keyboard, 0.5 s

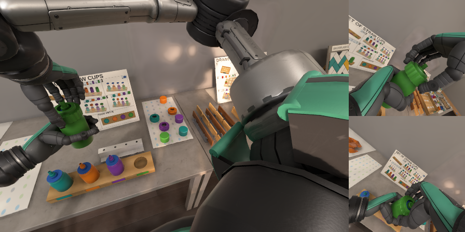R -253 218 243, -4 100 -3, -40 1 92, 57, tips 16 11 124, 21 82 125, 4 85 125, -12 80 121, -27 80 109. L -213 279 256, 95 11 30, 31 -1 -95, 12, tips 16 -27 122, 21 -60 124, 5 -48 121, -12 -54 121, -27 -67 109. Base. Head -44 42. Camera 613, 1 68 73, 100 -1 0

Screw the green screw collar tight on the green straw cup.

R> d5 f1 s2 i2 q49 j2 z10 thumb 0 -6 0 index 0 4 0 middle 0 1 0 ring 0 6 0 little 0 8 0 L> d2 s9 k1 e15 l1 x12
